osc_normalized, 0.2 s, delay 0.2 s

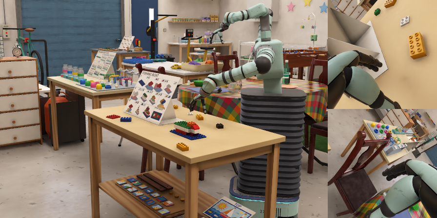R 372 -310 434, 0 0 -100, 91 -42 0, 81, tips 13 -10 103, 18 89 104, 3 90 105. L 413 433 75, 1 1 -100, -82 57 0, 81, tips 13 10 103, 18 -89 104, 4 -90 106. Base. Camera 172 2652 563, 19 -96 -21, -98 -20 0

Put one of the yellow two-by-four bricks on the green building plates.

[0.000, 0.000, 0.000, 0.000, 0.000, 0.000, -1.00, 0.000, 0.000, 0.000, 0.000, 0.000, 0.000, 0.000, 0.000, 0.000, 0.004, -0.168, -0.038, -0.002, 0.005, -0.224, -1.00, 0.000, 0.000, 0.000, 0.000, 0.000, 0.000, 0.000, 0.000, 0.000, 0.000, 0.000, 0.000]
